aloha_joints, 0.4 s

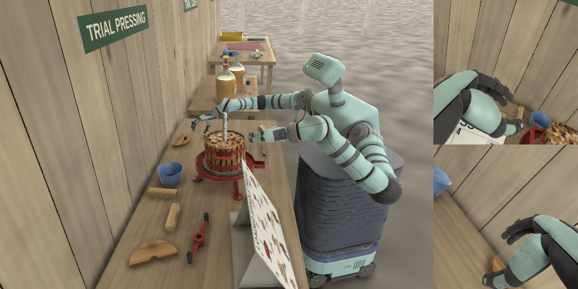R joints 60 67 -28 95 56 -58 59, 720 -317 121, 41 6 -91, 91 0 41, 57, tips 12 5 104, 20 74 105, 5 74 105. L joints 57 81 3 107 106 -69 101, 602 271 370, 31 -85 -43, -94 -34 0, 30, tips 13 -18 104, 20 -60 105, 5 -61 105. Torso joints 95. Base. Camera 910 1093 816, -17 -86 -48, -98 21 -2
[1.000, 1.418, 0.060, 1.873, 1.857, -1.205, 1.765, 0.38, 0.013, -0.018, 0.104, 0.020, -0.060, 0.105, 0.005, -0.061, 0.105, 1.044, 1.166, -0.484, 1.663, 0.970, -1.016, 1.024, 0.70, 0.012, 0.005, 0.104, 0.020, 0.074, 0.105, 0.005, 0.074, 0.105, 0.095, 0.000, 0.000, 0.000]

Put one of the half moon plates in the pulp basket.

[0.999, 1.417, 0.060, 1.873, 1.856, -1.205, 1.764, 0.37, 0.012, -0.017, 0.104, 0.020, -0.060, 0.105, 0.005, -0.061, 0.105, 1.063, 1.164, -0.470, 1.578, 1.038, -1.044, 1.066, 0.70, 0.012, 0.005, 0.104, 0.019, 0.075, 0.105, 0.006, 0.073, 0.105, 0.095, 0.000, 0.000, 0.000]
